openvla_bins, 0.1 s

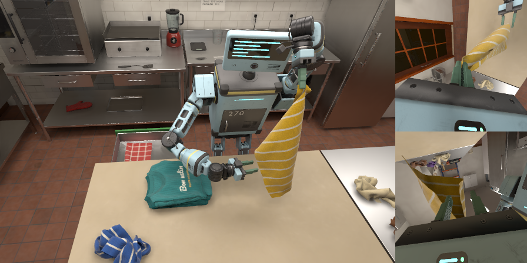R 285 179 1236, 95 -10 30, -29 -64 71, 43. L 390 -172 901, 4 99 11, 11 -12 99, 3. Base. Camera 2004, 3 -75 -67

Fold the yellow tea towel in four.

135 128 127 129 127 127 100 128 128 128 128 128 128 9 128 128 128
